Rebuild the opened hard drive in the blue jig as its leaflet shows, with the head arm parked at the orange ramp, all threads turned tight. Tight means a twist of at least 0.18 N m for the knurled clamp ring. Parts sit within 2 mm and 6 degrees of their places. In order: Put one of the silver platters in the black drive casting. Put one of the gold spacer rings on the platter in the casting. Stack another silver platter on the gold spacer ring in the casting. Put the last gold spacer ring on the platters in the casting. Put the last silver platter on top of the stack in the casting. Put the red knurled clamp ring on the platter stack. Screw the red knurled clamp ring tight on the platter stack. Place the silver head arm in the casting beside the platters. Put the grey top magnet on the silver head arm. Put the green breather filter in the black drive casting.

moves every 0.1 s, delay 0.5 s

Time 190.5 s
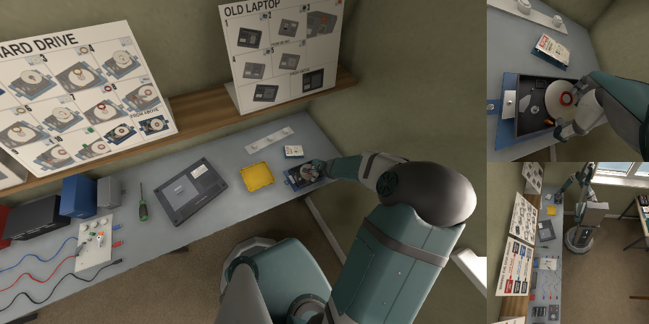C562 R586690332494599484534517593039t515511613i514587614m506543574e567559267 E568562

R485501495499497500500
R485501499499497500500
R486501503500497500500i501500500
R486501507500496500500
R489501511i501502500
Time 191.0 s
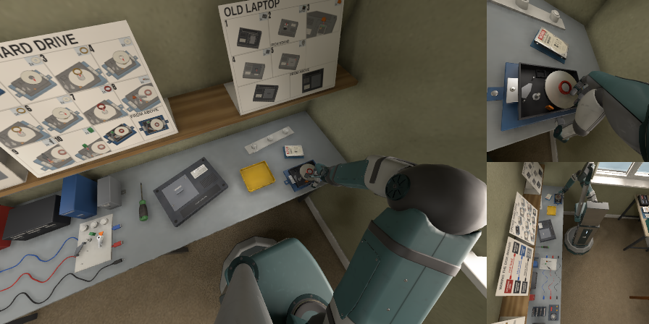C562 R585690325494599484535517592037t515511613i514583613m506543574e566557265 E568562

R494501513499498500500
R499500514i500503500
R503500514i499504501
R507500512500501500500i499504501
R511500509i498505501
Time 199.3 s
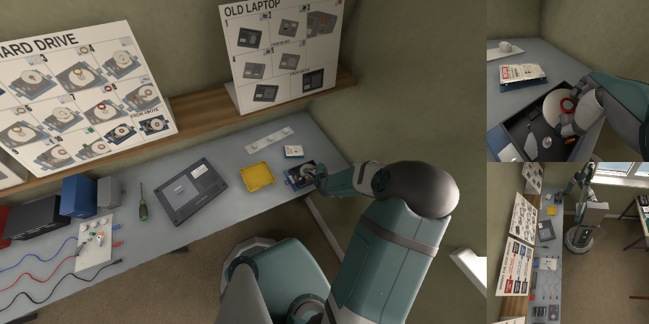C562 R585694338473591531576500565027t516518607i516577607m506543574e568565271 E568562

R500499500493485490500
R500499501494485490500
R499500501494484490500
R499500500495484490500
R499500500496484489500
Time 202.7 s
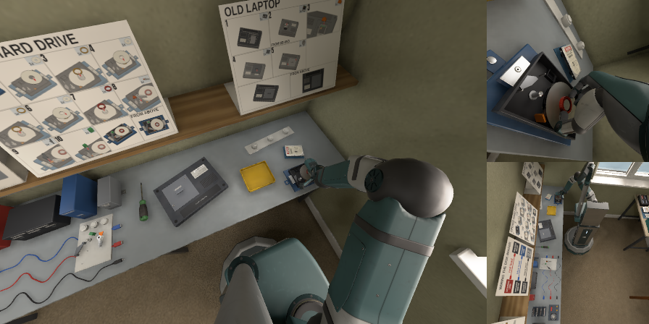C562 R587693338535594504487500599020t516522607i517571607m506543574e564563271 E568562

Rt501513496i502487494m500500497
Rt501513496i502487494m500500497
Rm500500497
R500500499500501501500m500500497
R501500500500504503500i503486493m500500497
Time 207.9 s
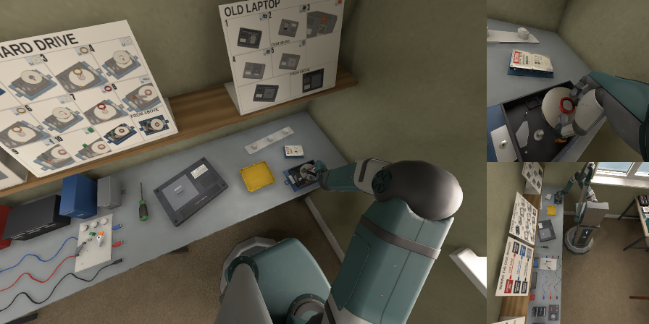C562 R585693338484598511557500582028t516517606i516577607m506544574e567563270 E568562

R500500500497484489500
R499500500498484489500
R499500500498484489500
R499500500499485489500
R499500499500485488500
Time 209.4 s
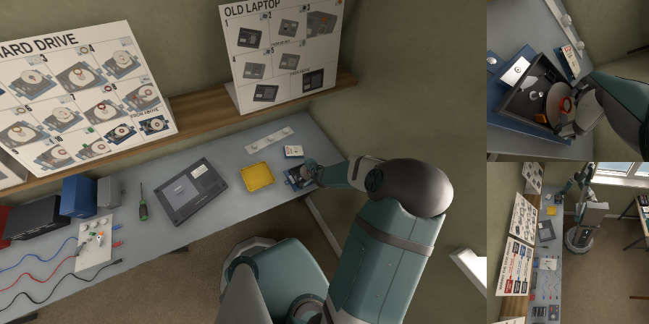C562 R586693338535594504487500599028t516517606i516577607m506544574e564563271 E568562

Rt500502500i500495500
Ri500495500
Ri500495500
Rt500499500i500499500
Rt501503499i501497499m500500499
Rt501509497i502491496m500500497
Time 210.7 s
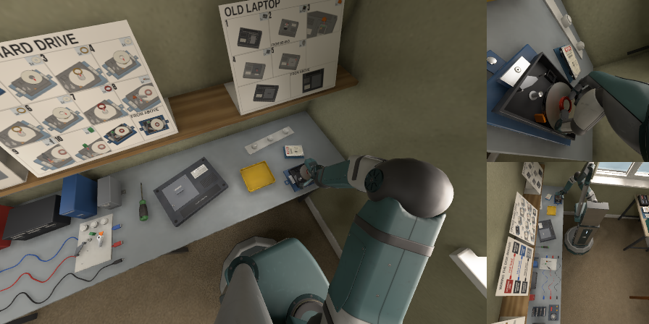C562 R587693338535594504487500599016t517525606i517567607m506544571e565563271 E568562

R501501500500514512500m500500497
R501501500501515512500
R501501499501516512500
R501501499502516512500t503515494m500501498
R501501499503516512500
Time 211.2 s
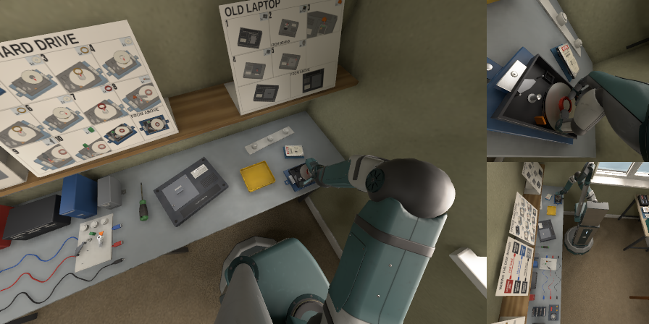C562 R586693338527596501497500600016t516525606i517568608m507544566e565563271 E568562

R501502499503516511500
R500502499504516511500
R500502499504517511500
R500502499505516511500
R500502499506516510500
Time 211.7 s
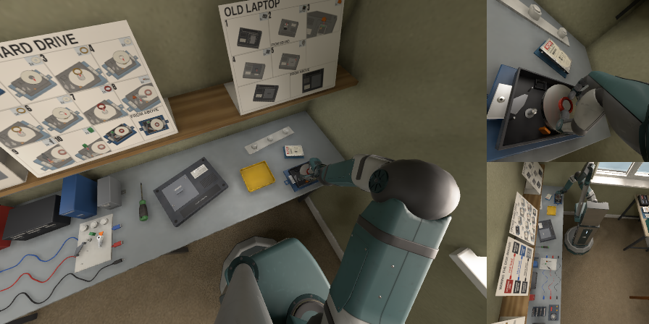C562 R586693338506600499525500597016t515525606i517568608m507545563e566563270 E568562

R500502499507516510500
R500502500507516510500
R499502500508515510500
R499502500508515510500
R499502500508513508500
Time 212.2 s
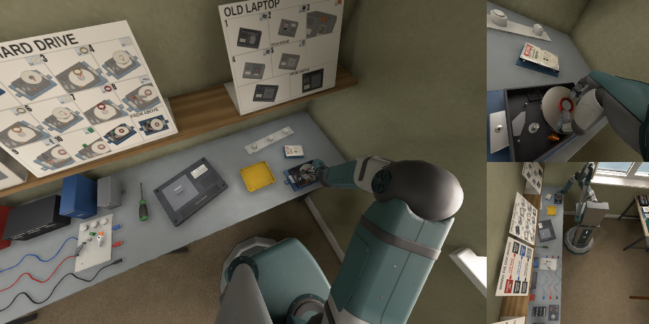C562 R585693338487599509552499585016t514525606i517568608m507545563e567563270 E568562

R499502500506509506500
R499502501504505504500t506514495
R499502501
hold
R499502501500500500500
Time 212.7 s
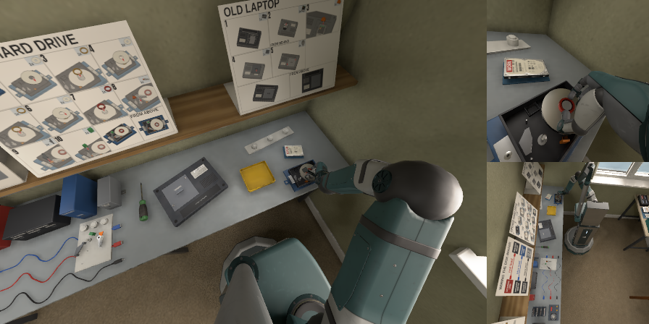C562 R585693338475593527573500569016t514526606i517568608m507545563e568564271 E568562

hold
Rt503507498i501491497
Rt499500500i500499500
Rt500498500i500502500
Rt500495500i500504500
R500502500t500492501i499509500m500499503
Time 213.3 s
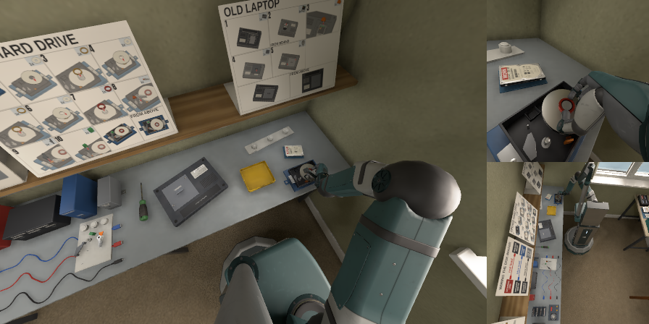C562 R585693338473591532576500565016t514526606i517568608m507545563e568564271 E568562

Rt501494500i499508499m500499507
Ri499504499m500498507
Rt502499500m500500506
Ri500499500m500500505
hold
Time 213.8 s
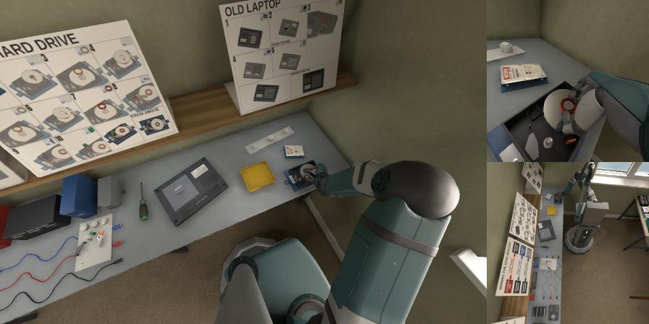C562 R585693338473591532576500565023t513521606i517573608m507545563e568565271 E568562

hold
R501500500498498499500
R501500500496495497500
R500499500494491494500
R499499501492487492500
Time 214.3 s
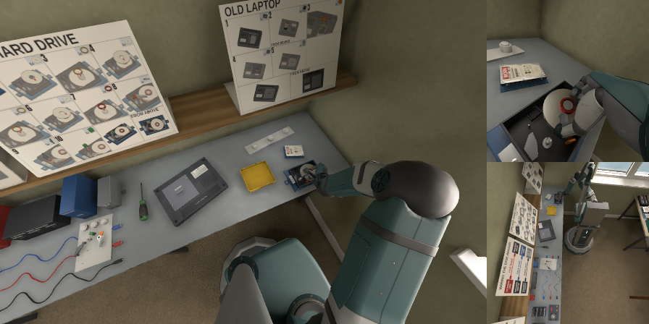C562 R585693338473591532576500565027t516518606i516577608m507543574e568565271 E568562

R499499501492485490500
R500499501492485490500
R500499501493485490500
R499499500493485490500
R499500500494484490500
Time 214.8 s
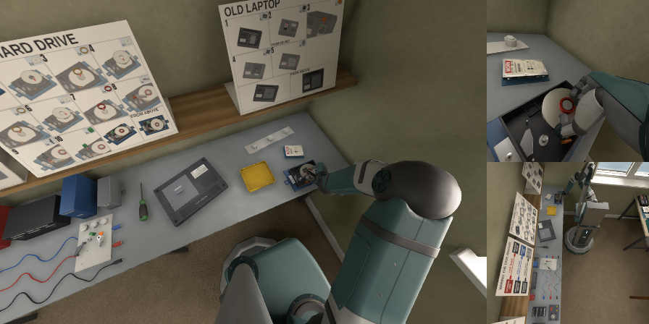C562 R585694338477595521567500574027t516518607i516577608m507543574e568564270 E568562

R500500501495484490500
R500500501496484490500
R499499500496484489500
R499499500497484489500
R499500500498484489500
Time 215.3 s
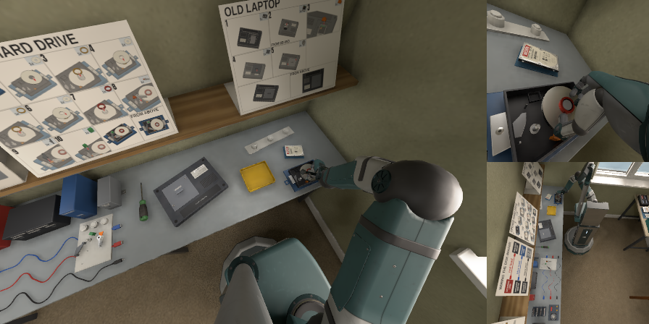C562 R585693338492600504544500590027t516518607i516577608m507543574e567563270 E568562

R499501500498485489500
R499500500499485489500
R499500500500485488500
R500500500500486488500
R500500500500489491500
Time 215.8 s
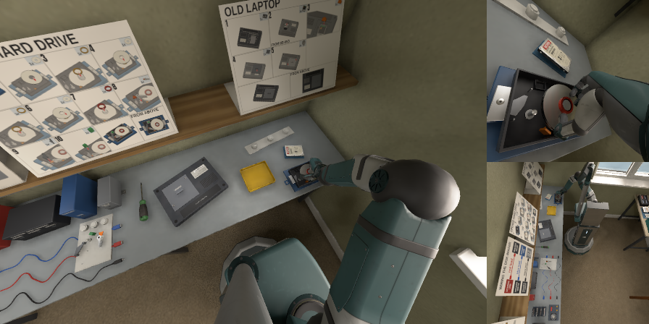C562 R586693338512599498516500599027t516518607i516577608m507543574e566563270 E568562

R499500500500492494500
R499500500500496497500
hold
hold
Rt501505500i500495500
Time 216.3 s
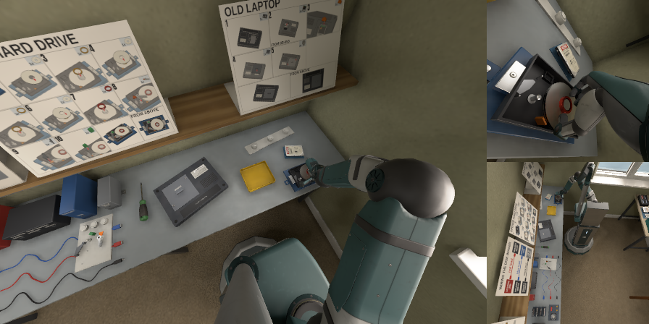C562 R587693338532595503490500600027t516518607i516577608m507543574e565563271 E568562

hold
Ri501495500
Ri501495500
Ri501495500
Ri500495500
Rt500499500i499500500
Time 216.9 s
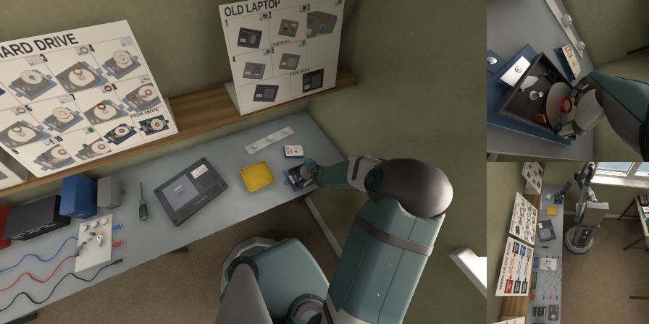C562 R586693338535594504487500599022t516521607i516573608m507543574e564563271 E568562

Rt501505499i501495498m500500499
Rt501511496i502490495m500500497
R501500499t501515495i502486493
R501500499500501501500i502486493m500500497
R501499499500504503500t501515495i503484493m500500497
R501500499500508506500m500500497
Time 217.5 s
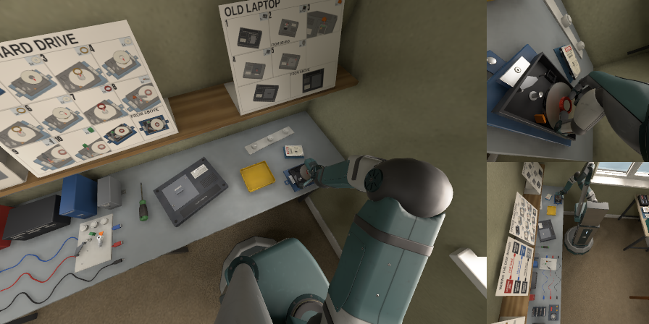C562 R587693338534594504487500599018t517523606i517568608m507543574e564563271 E568562

R501500500500511509500m500500497
R501500499500514511500m500500497
R501500499501516512500
R501500499501516512500t503515494m500500497
R501501499502516512500
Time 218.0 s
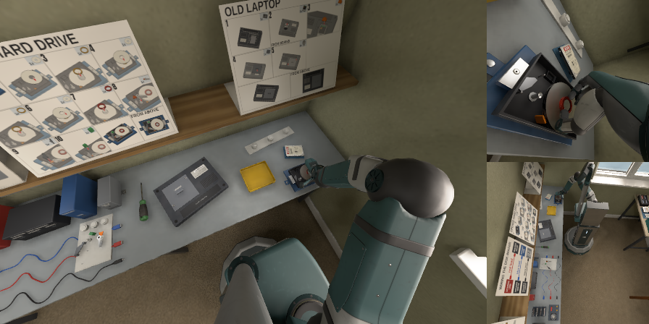C562 R587693338530595502492500600015t516525607i517568608m507543569e565563271 E568562

R501501499503516512500
R501501499503516511500m500501499
R500501499504516511500
R500501499504516511500
R500501499505516511500
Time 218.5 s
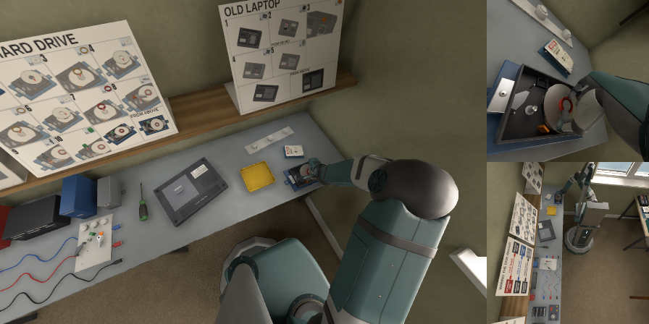C562 R586693338510600498519500598015t515525607i517567608m507543564e566563270 E568562

R500501499506516510500
R500501499507516510500
R500501499507516510500
R500501499508515510500
R500501499509515510500
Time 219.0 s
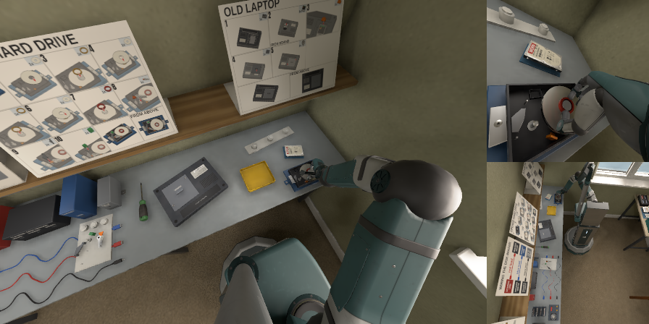C562 R585693338490599505547500588016t513525607i517568608m507544563e567563270 E568562

R500502499508513508500t508515494m500501499
R500502499506509506500
R499502500503505504500
hold
hold
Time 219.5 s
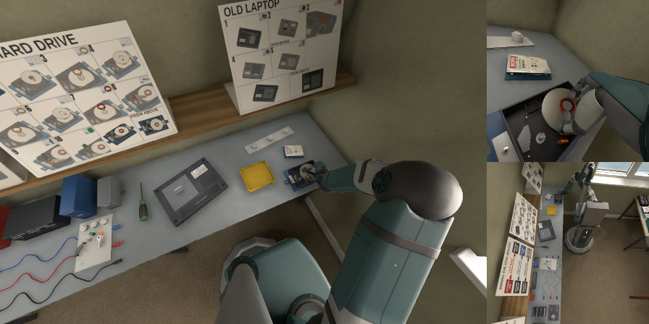C562 R585693338476594524570500572016t512525607i517568608m507544563e567564271 E568562

R499501500500500500500t506511496i502487494
Rt502504499i500495499
Rt500499500i500501500
Rt499496501i500503500
R500502500500500500500t499494500i500505500
R501501499t500493500i499508499m500499505
Rt502495500i499507499m500499506
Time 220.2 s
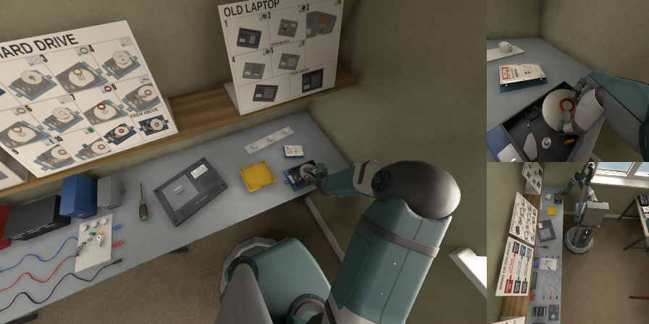C562 R585693338473591531576500565016t513526606i517568608m507545562e568564271 E568562

R501500500t503497500i499503499m500500506
Rm500500506
Ri500499500m500499505
Rt501500500m500499504
hold
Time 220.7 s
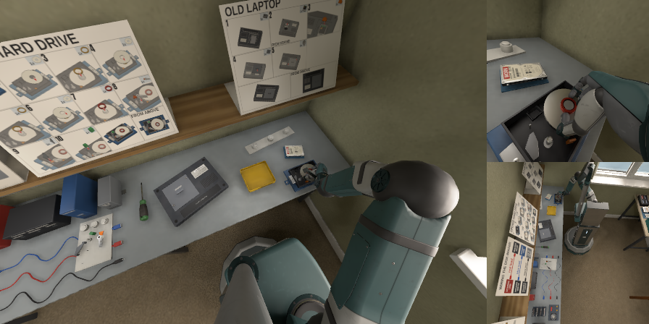C562 R585693338473591531576500565026t513519607i516576608m507544565e568565271 E568562

hold
R500499500498498498500
R500499500496495496500m500500501
R499499501494491494500
R499500501492488492500
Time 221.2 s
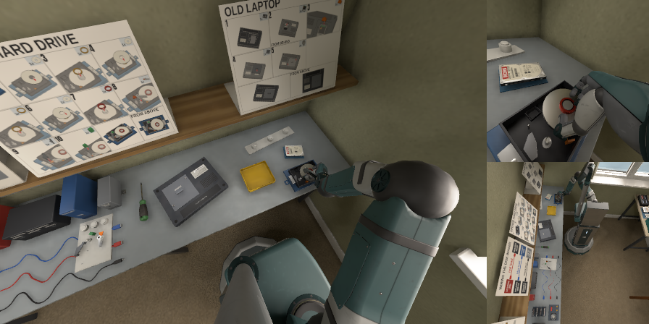C562 R585694338473591531576500565028t516517607i516577607m507543574e568565271 E568562

R500500501492486491500
R500499500492485490500
R500499500493484490500
R500499500493484490500
R499500501494484490500
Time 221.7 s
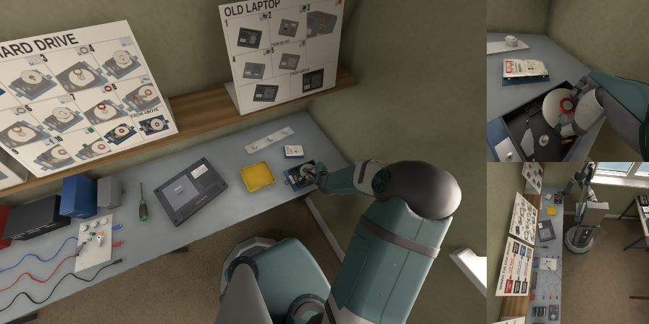C562 R585694338477595521567500574028t516517607i516577607m507543574e568564270 E568562

R499499501495484490500
R499500500496484490500
R500499500497484489500
R500500500497484489500
R499500500498485489500
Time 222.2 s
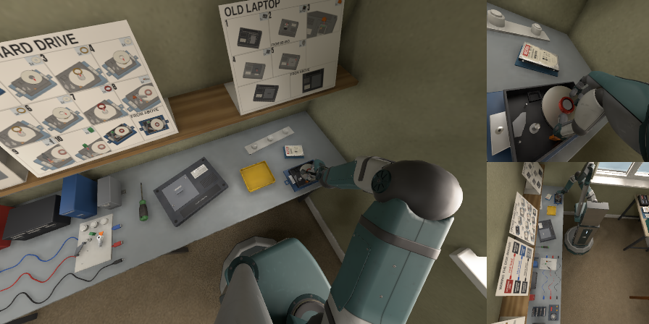C562 R586694338492600504544500590028t516517607i516577607m507543574e567563270 E568562

R499500500498485489500
R499500500499485488500
R499500500499485488500
R499500500500486489500
R500500500500489491500
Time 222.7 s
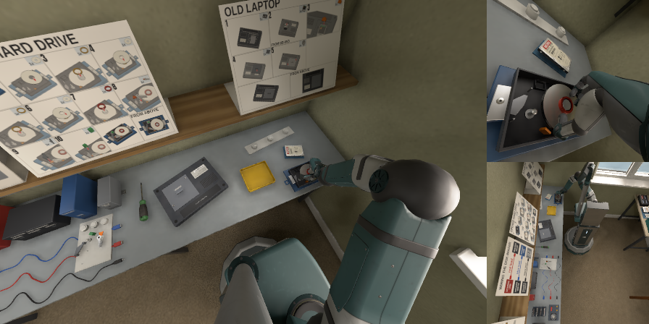C562 R586693338512599499516499599028t516517607i516577607m507543574e566563270 E568562

R500500500500492493500
hold
hold
hold
Rt501505500i501495500
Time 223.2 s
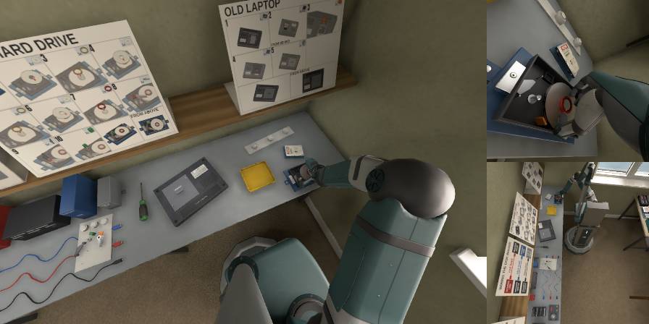C562 R587693338532595503490500600028t516517607i516577607m507543574e565563271 E568562

hold
Ri500495500
Ri500495500
Rt500501500i501495501
Ri501495500
Ri500499499
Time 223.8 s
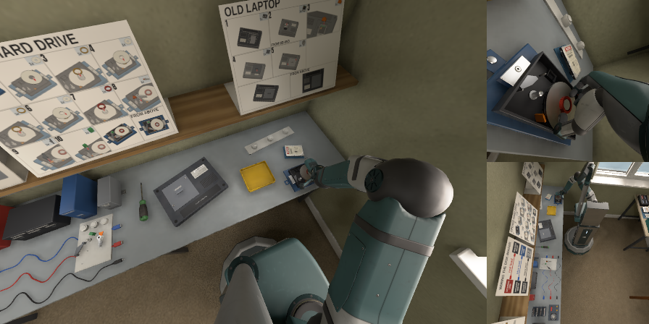C562 R587693338535594504487500599023t517521607i517573607m507543574e564563271 E568562

Rt500505498i501495497m500500498
Rt501511496i502489495m500500497
Rt501514495i502486494m500500497
R500500499500501501500t501511497i502488495m500500497
R500500499500504503500t501509498i502490497m500500497
R501500500500508506500t500506498i501492497m500500497
R501500500500511509500t501507497i501490496m500500497
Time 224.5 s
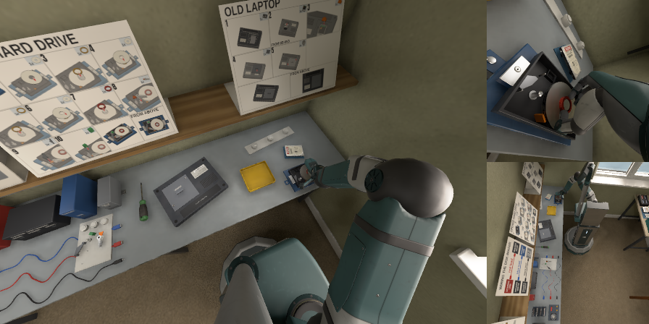C562 R587693338535594504487500599016t517525606i518567607m507543573e564563271 E568562

R501500499500514511500t502509497i502489496m500500497
R501500499501516512500t503511496i502488495m500500497
R501501499501516512500t503512495i502486494m500500497
R501501499502516512500t504514494i502485493
R501501499502516511500t505515494i503484493m500501498
